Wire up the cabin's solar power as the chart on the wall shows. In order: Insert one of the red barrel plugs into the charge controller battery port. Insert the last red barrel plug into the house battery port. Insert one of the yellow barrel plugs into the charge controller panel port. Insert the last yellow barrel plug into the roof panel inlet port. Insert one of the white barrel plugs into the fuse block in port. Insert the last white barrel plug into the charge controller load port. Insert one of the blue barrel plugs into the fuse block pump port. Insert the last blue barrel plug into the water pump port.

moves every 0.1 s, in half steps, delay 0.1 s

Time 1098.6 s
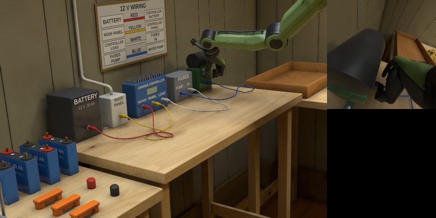C516 R550618788474596512569510571013t517527606i517567608m506543574r490540566e616572743

R559444458527506522500t497484509i497520512
R563444454528500526500t498483515i498517516
R568444451528492529500t500489513
R573442447525486528500i501503504
R573442444522484524500
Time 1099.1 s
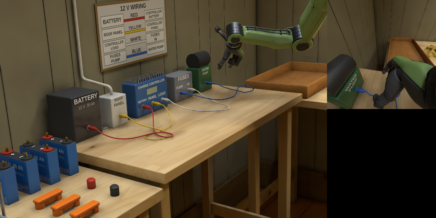C516 R566602776451581533565508576045t515506622i515589624m506543574r490540566e644573753

R564448449515484516500t500498501
R548462461510490510500
R528476475505494506500
R511490488
hold
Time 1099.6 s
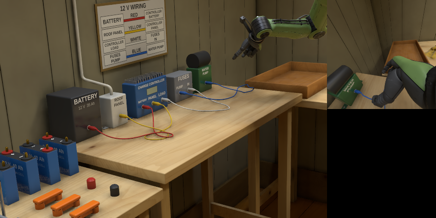C516 R577593767441572535557507582048t515504623i515590624m506543574r490540566e656564761

R500500500
hold
hold
hold
hold
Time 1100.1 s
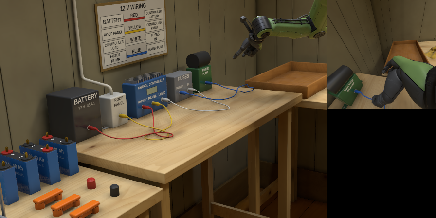C516 R577593768441573535557507582048t515504623i515590624m506543574r490540566e656564761

hold
hold
hold
hold
hold
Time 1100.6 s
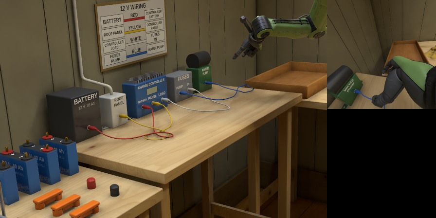C516 R577593768441573535557507582048t515504623i515590624m506543574r490540566e656564761

done
